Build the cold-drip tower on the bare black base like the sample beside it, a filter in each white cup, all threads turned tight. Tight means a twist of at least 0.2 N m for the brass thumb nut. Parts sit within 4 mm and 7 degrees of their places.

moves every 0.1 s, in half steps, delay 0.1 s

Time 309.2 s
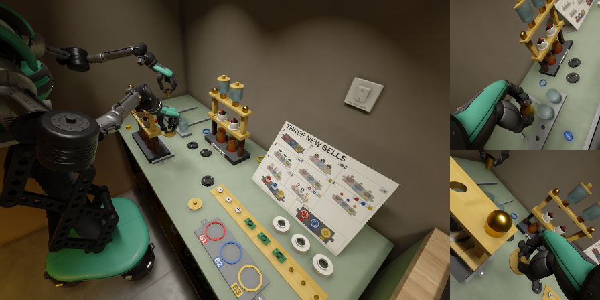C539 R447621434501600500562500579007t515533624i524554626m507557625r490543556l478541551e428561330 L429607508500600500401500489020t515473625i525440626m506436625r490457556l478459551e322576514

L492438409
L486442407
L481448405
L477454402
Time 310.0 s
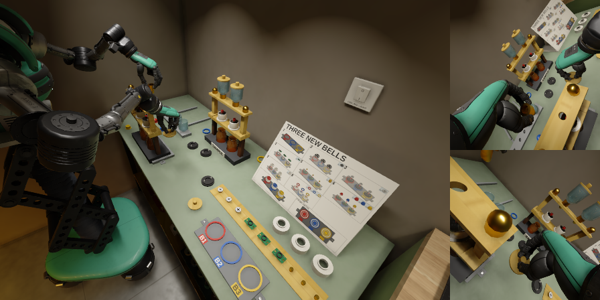C539 R447621434501600499562500579007t515533624i524554626m507557625r490543556l478541551e428561330 L421587468500600500401500488020t515473625i525440626m506436625r490457556l478459551e333575510

L475516448
L485522471
L493516489
L499506497500502500500
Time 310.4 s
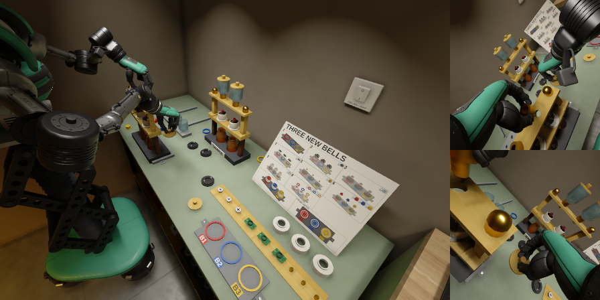C539 R447621434501600500562500579007t515533624i524554626m507557626r490543556l478541551e428561330 L415589456500600500401500488020t515473625i525440626m506436625r490457556l478459551e335578507

hold
hold
hold
L500500500498500499500
L501502498499500497500
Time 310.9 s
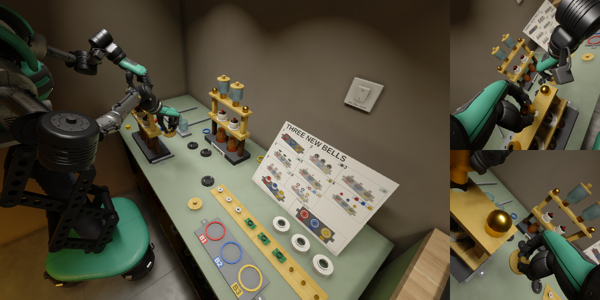C539 R447621434501600500562500579007t515533624i524554626m507557626r490543556l478541551e428561330 L415590456500600500401500489020t515473625i525440626m506436625r490457556l478459551e334578507

hold
L499500497
L498504499
L498508499
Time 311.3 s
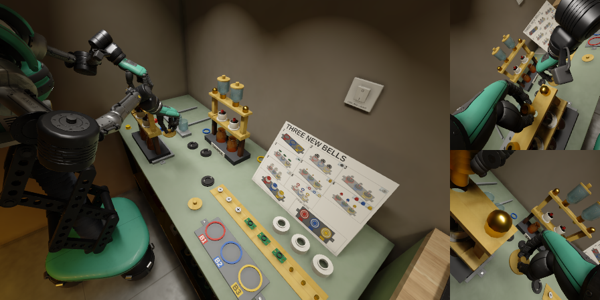C539 R447621434501600500562500579007t515533624i524554626m507557626r490543556l478541551e428561330 L415590456501600500401501489020t515473625i525440626m506436625r490457556l478459551e334579507

L500510500
L500510500
L500510500
L500508500
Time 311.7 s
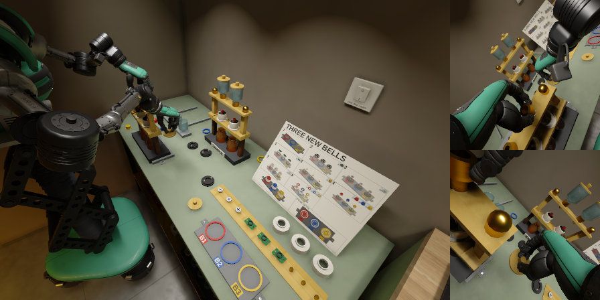C539 R447621434501600500562500579007t515533624i524554626m507557626r490543556l478541551e428561330 L415593456501600500401501489020t515473625i525440626m506436625r490457556l478459551e333579507

L500508500
Ri499494498m499496498 L498510499
L498510499
L500510500
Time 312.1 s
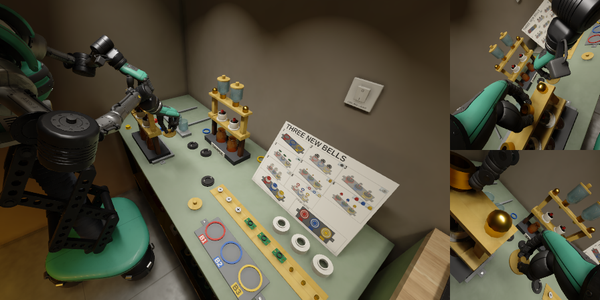C539 R447621434501600500562500579007t515533624i524554626m506557626r490543556l478541551e428561330 L415595456501600500401501489020t515473625i525440626m506436625r490457556l478459551e332580507

L500510500
L500508500
L500504500
hold
